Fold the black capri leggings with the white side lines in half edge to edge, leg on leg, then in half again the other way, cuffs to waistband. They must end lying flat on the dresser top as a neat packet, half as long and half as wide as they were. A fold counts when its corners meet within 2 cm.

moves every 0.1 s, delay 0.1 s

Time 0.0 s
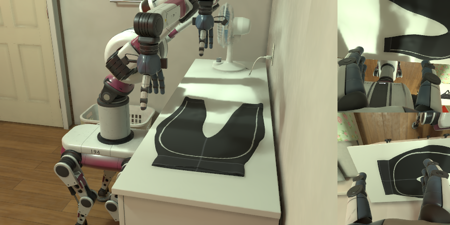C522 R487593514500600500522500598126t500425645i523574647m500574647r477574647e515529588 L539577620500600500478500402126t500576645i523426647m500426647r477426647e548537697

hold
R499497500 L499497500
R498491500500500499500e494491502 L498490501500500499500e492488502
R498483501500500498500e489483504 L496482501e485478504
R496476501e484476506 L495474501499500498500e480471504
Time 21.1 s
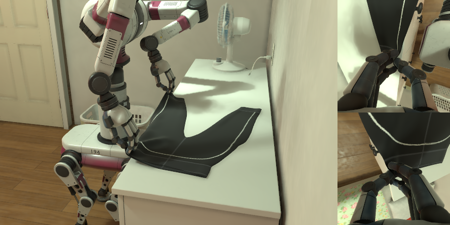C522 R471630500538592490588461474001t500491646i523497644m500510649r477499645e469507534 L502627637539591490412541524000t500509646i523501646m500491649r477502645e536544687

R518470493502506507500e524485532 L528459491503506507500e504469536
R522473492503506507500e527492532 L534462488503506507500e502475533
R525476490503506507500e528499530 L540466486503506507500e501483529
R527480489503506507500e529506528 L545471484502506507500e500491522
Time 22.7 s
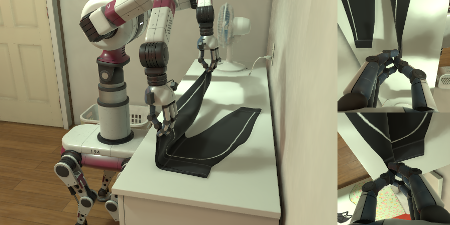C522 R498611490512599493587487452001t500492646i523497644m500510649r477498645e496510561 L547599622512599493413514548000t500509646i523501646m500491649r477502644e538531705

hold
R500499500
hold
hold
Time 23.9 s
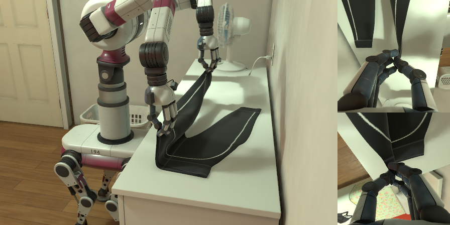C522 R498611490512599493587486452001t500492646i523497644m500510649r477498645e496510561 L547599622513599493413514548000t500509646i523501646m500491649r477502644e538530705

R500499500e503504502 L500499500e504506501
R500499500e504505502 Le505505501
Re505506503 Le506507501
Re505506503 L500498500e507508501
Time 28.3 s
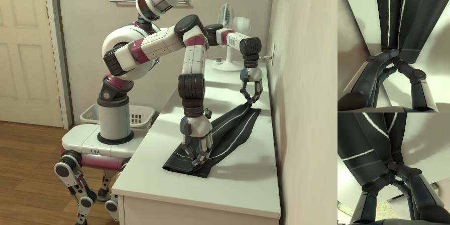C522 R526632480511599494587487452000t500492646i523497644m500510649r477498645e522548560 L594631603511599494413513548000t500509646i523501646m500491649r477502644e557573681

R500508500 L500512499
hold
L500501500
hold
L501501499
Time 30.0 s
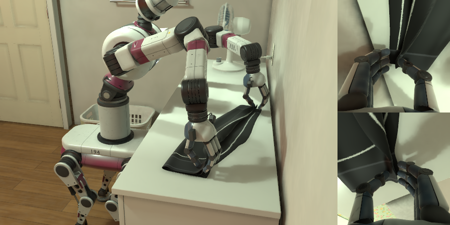C522 R530634478515599492586483452018t500481645i523518647m500517647r477517647e522550558 L599634600520597489415523547019t500519645i523482647m500483647r477483647e557575680

R511498493497500495500t500493500i500507500m500507500r500507500 L502498499497500495500t500507500i500493500m500493500r500493500e503501509
R512498493497500494500t500497500i500503500m500503500r500503500 L502499499497500495500t500504500i500496500m500496500r500496500
R512498494497500494500t500493500i500506500m500507500r500507500 L502499499496500495500t500507500i500494500m500494500r500494500
R511498494497500495500t500496500i500503500m500503500r500503500 L501497499496500494500t500504500r500496500
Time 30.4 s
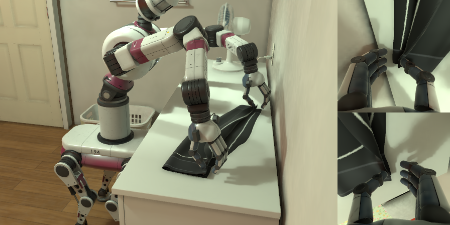C522 R535633475523597488584474453030t500476645i523523647m500523647r477523647e521549557 L600633599528595485417532546031t500525645i523476647m500477647r477476647e558575683

R509498495497500496500t500493500i500507500m500507500r500507500 L501497500497500494500t500507500i500494500m500494500r500494500
R507498497498500497500t500497500i500503500m500503500r500503500 L501498499498500495500t500505500
R503498504498500497500t500493500i500507500m500507500r500507500e501496506
R500497511498500497500t500497500i500503500m500503500r500503500e502493511 L500500500499500499500
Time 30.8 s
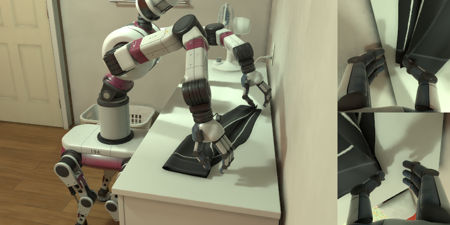C522 R538632473528595485583468454041t500470645i523529647m500529647r477529647e520548556 L601632599535592481420540544042t500531645i523471647m500471647r477471647e559573687

R498496519498500496500t500493500i500507500m500507500r500507500e501487517 Lm500499500
R498497524497500495500t500496500i500503500m500503500r500503500e501485521
R500497526497500495500t500493500i500506500m500506500r500506500
R503498526498500496500
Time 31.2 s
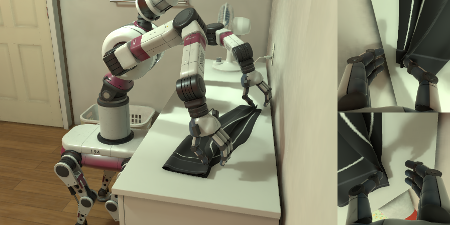C522 R538631482534592481580461455052t500465645i523534647m500534647r477534647e520543563 L601632599536591480420541544044t500532645i523470647m500470647r477470647e559573687

R506500526499500498500
R507502526
R509502526
R510502525e505500522
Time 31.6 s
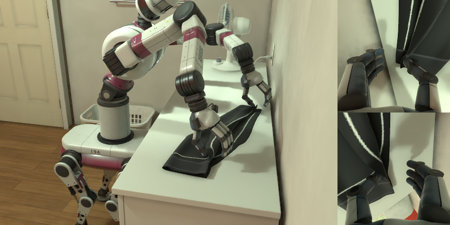C522 R540631493537591479579458456059t500461645i523538647m500537647r477538647e521539573 L601632599536591481420541544045t500532645i523470647m500470647r477470647e559573687

R511501525e505501523
R512501524e504500524
R514500523e503500523
R516500522e503502521
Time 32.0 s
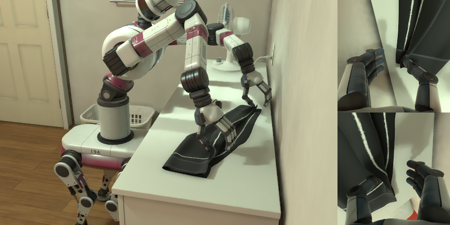C522 R545631503536591479579458456059t500460645i523538647m500537647r477538647e523538583 L601632599536591481420541544045t500532645i523470647m500470647r477470647e559573687

R518500521
R519500520
R519500519e498497513
R520500517e495492509
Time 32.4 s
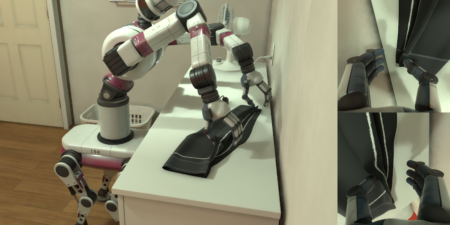C522 R553631512536591480579458455059t500460645i523538647m500538647r477538647e524539592 L601632599536591480420541544045t500532645i523470647m500470647r477470647e559573687

R522499515e495492506
R523499514e496493503
R525499512e496494501
R525497510e496495500
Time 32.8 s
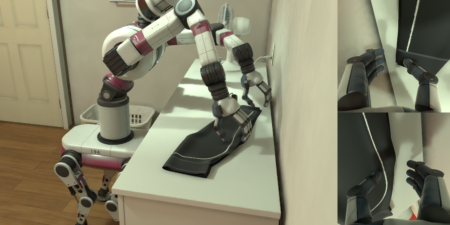C522 R562631519536591480579459455059t500460645i523538647m500538647r477538647e522536595 L601632599536591481420541544045t500532645i523470647m500470647r477470647e559574687

R525496508e498497498
R526497506e500500497
R525496504
R521496503
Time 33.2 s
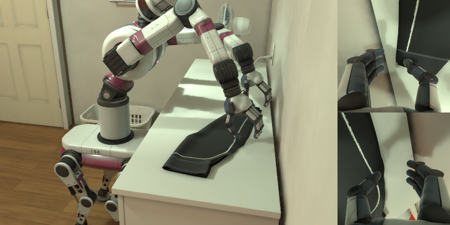C522 R573630522536591480579459455059t500460645i523538647m500538647r477538647e521535595 L601632599536591480420541544045t500532645i523470647m500470647r477470647e559573687

R516497502
R511498501
R506499500
hold
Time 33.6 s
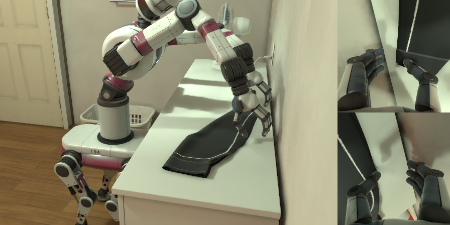C522 R579628523536591480579459455059t500460645i523538647m500538647r477538647e523538595 L601632599536591480420541544045t500532645i523470647m500470647r477470647e559573687

R500500500
hold
R500497500 L500498500500501500500i500499500m500499500r500499500
R500487500e495491499 L500492500501504501500
R498476499e490485498 L499486500503508501500
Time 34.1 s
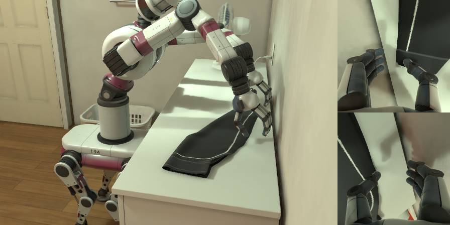C522 R579627523536591480579458455059t500460645i523538647m500538647r477538647e523538595 L601631599535591480420541545045t500532645i523470647m500469647r477470647e559573687

R492467495e486480499 L498485501504512501500
R483466490e485480499 L497488501505516502500
R470473485e484480496 L498493501506517502500
R459484483e485482494 L498498502506517502500
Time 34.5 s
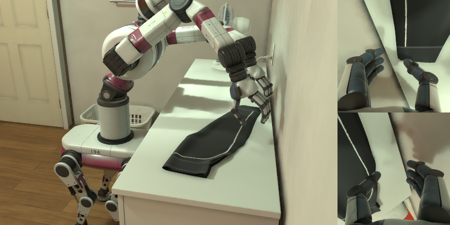C522 R574614520537591480579458456060t500460645i523538647m500538647r477538647e517530595 L600626599529593480430535562045t500532645i523469647m500469647r477469647e559571687

R453488484501498502500e483481493 L499499502505516502500
R451486489501495503500e481480492 L499498504505516502500
R451487492502494504500e484484497 L499500504505517502500
R451489493502495504500e492493500 L499500503505517501500
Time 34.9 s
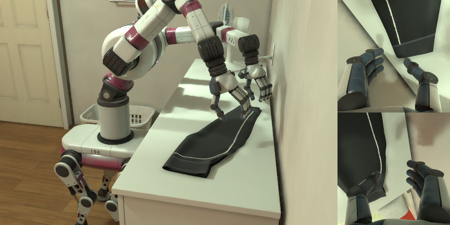C522 R554608514536592482582460459060t500460645i523538647m500538647r477538647e509521592 L599625601522596481446528580045t500532645i523469647m500469647r477469647e559571686

R451490494502495504500e498498504 L499500504506517501500
R451490496501494504500e499499503 L499498504506517501500
R450490497501494505500e499499501 L498499504506516502500
R450492498502495505500e500500499 L498501504505516502500
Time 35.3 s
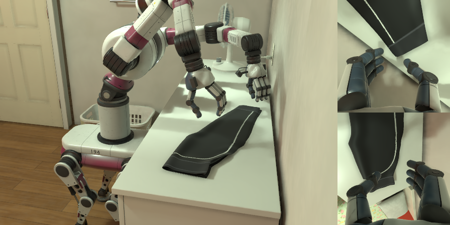C522 R533604512533594487587465465060t500460645i523538647m500538647r477538647e506518592 L598625602515598484468520593045t500532645i523469647m500469647r477469647e558571685

R450493500502495504500e500500498 L499501504505516502500
R450494502502495504500e500500496 L499500504506517502500
R449494503501495504500e505504496 L498501504506517502500
R450496505501495505500e511510494 L497504504505516502500
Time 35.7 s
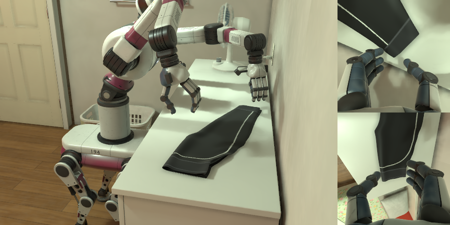C522 R512601512529595491591470471060t500460645i523538647m500538647r477538647e505518591 L598625604509599489492511599045t500532645i523469647m500469647r477469647e558572682

R455498507502495505500e514513492 L498507504505516502500
R461498507502496504500e513513490 L498508504506517501500
R469499505501497503500e511511492 L497510503506517501500
R478500504e509510492 L497510504506516502500
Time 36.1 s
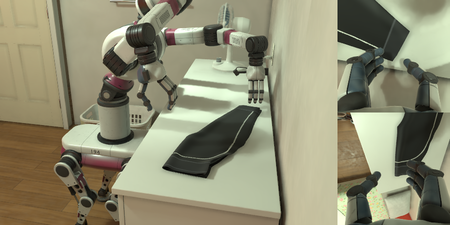C522 R493600514525597494594474477060t500460645i523538647m500538647r477538647e510522588 L596628606504600496516504599045t500532645i523469647m500469647r477469647e557573679

R489500503e507508495 L497510505505515502500
R497500501501499501500 L497509504504513501500
R500500500 L498508503503510501500
L499505501503507501500
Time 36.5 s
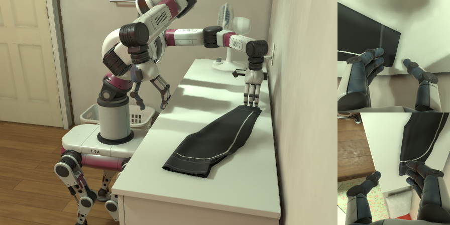C522 R489600515524597495594476478060t500460645i523538647m500538647r477538647e512524586 L595632608502600502536498593045t500532645i523469647m500469647r477469647e556575677

L499503501502504500500
hold
hold
hold
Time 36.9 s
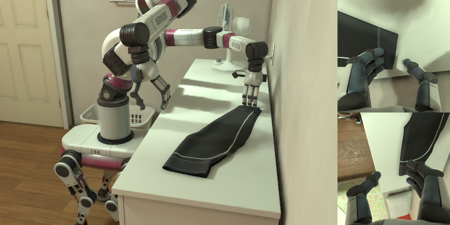C522 R489600515523597495595476478060t500460645i523538647m500538647r477538647e512524586 L595633608501600504541496591045t500532645i523469647m500469647r477469647e556576676

hold
L499501502
L498503503
L498504503
L499504502
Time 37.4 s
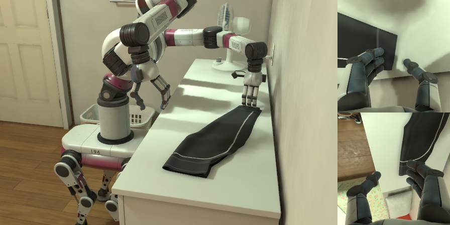C522 R489600515523597495595476478060t500460645i523538647m500538647r477538647e512524586 L594634609502600504541496591045t500532645i523469647m500469647r477469647e556576677

L500504501
L500505500
L499505500
L499505500
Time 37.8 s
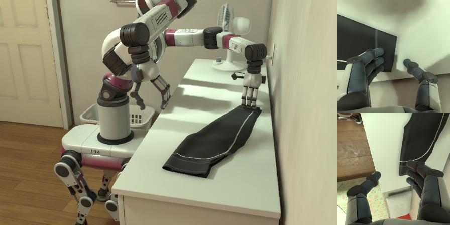C522 R489600515523597495595476478060t500460645i523538647m500538647r477538647e512524586 L594636609501600504541496591045t500532645i523469647m500469647r477469647e556576678

L500505500
L500505500
L500505500
L500500500
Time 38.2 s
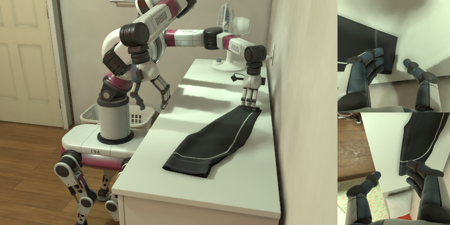C522 R489600515524597495595476478060t500460645i523538647m500538647r477538647e512524586 L594638609501600503541496591045t500532645i523469646m500469646r477469646e557577678

hold
hold
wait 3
L500502499
L501504501500499500500
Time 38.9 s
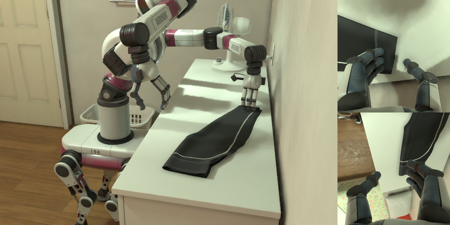C522 R489600515523597495595476478060t500460645i523538647m500538647r477538647e512524586 L594637609501600503541496591045t500532645i523469646m500469646r477469646e557577678

L502504511500498500500
L503503524500497500500i500498501m500499501
L504503538500495500500
L504503546501494500500e512499547
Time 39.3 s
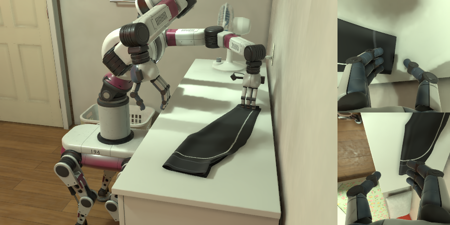C522 R489600515523597496595476478060t500460645i523538647m500538647r477538647e512524586 L594638616501600502538497593046t500532645i523468647m500468647r477469646e558576684

L503503549501493500500i500501500e509500549
L501503549501493500500m500501500e506499548
L500503549502493500500i500502500m500502500e503498546
L499503545502494501500i500502500e500499541
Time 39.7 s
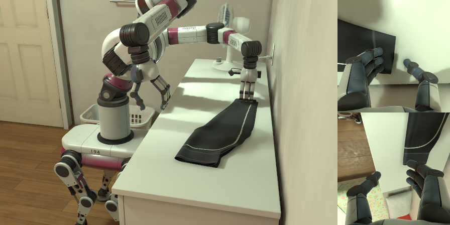C522 R489600515523597496595476478060t500460645i523538647m500538647r477538647e512524586 L595638635502600502529498596047t500532645i523467647m500468647r477468647e562575704

L499503529
Li500502500m500502500
Li500502500
hold
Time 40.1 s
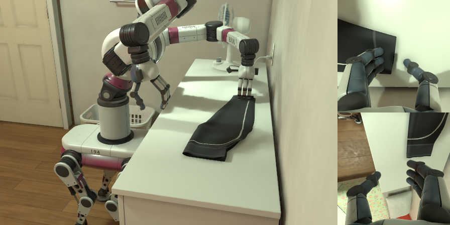C522 R489600515523597495595476478060t500460645i523538647m500538647r477538647e512524586 L594638645501600502525497597046t500532645i523468647m500468647r477468647e562575716

Li500502500m500502500r500501501
hold
L500504501
R501501500 L500505502r500501500
Re498497500 Le497499498
Re496493500 L501506502e494496496
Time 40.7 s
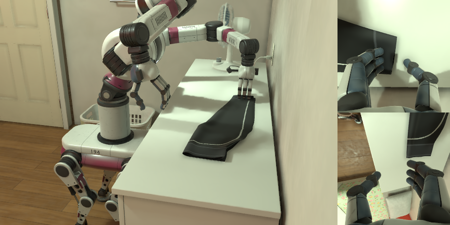C522 R489600515524597495595476478060t500460645i523538647m500538647r477538647e512524586 L594638645501600503525497597045t500532645i523469647m500469647r477469647e562575716

R500501500e494490500 Le491494494
Re493489500 L500506501e490493492
Re492487500 Le488492491
R500501500e490485499 Le487491490
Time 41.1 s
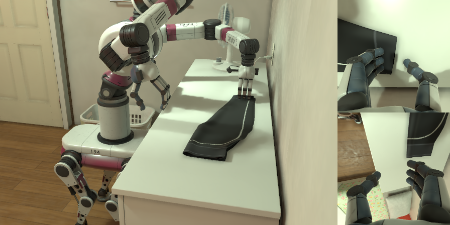C522 R489600515524597495595476478060t500460645i523538647m500538647r477538647e510520586 L594638645501600503525497597045t500532645i523470647m500470647r477470647e558572714

Re490484499 Le486491489
Re490485499 Le485492489
Re490485498 Lm500500499r500499500e485492488
R500500500e490485498 L500505501e485492488
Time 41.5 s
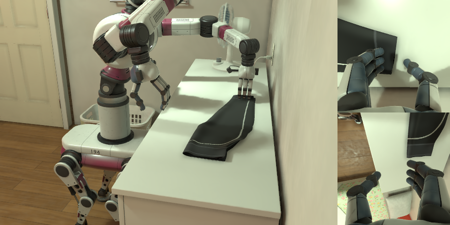C522 R489600515524597496595476478060t500460645i523538647m500538647r477538647e506514585 L594638645500600503525497597044t500532645i523470647m500470647r477470647e552567710

R500499500e492487498 L500505501e486494489
Re493489498 L500504501i500500499e488495490
Re494491498 Lm500500501e491496492
R501499500e496493499 L500503501e493497494
